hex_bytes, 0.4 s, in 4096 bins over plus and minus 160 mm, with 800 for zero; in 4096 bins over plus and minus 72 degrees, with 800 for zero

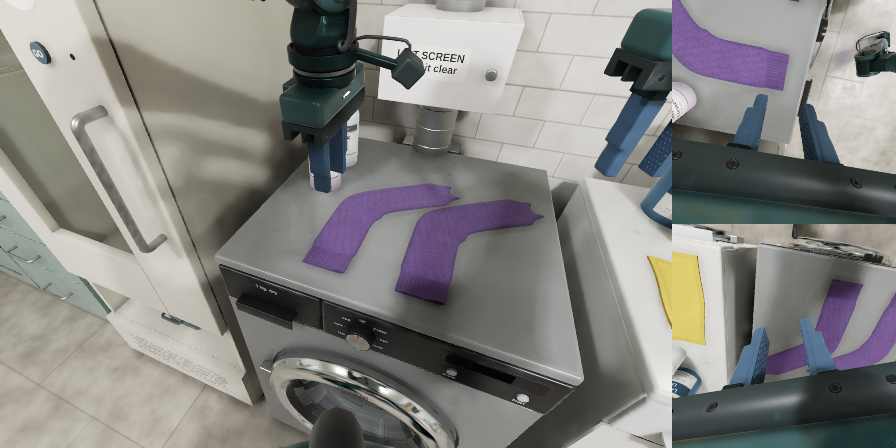R 287 154 272, 0 100 0, -100 0 0, 34. L -7 219 357, 4 100 8, -43 9 -90, 34. Base. Head 0 41. Camera 1276, 0 65 76, 100 0 0

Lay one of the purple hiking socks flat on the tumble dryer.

800800800800800800B13800800800800800800B0090991887F800800
